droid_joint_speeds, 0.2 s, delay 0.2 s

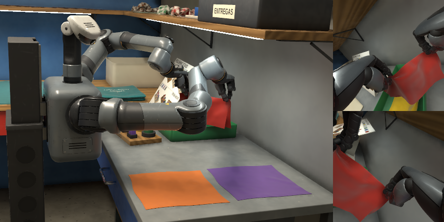R joints 82 45 -58 98 59 -54 28, 678 47 192, 37 12 -92, 65 68 35, 0, tips 14 40 121, 23 45 123, 6 53 120, -14 42 56. L joints 119 74 -90 115 -111 92 -74, 544 151 193, 34 3 -94, -73 -63 -28, 0, tips 16 -47 120, 25 -62 125, 6 -62 122, -14 -43 57. Torso joints 457. Base. Camera -149 -1466 549, 34 91 -24, 94 -34 5

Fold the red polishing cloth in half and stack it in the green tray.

[0.10, -0.27, -0.04, -0.30, 0.12, 0.16, -0.34, 1.00, 0.000, 0.000, 0.000, 0.000, 0.000, 0.000, 0.000, 0.000, 0.000, 0.000, 0.000, 0.000, -0.01, 0.08, -0.02, 0.07, -0.03, 0.14, 0.22, 1.00, 0.000, 0.000, 0.000, 0.000, 0.000, 0.000, 0.000, 0.000, 0.000, 0.000, 0.000, 0.000, 0.000, 0.000, 0.000, 0.00]
